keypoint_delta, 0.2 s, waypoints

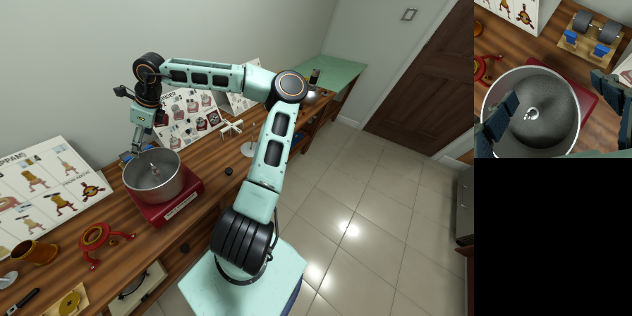R -351 402 430, -47 88 -3, -4 1 100, 115. Base. Camera 672, 0 75 66, 100 0 0

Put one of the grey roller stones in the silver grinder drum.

R457498533513507528491497464
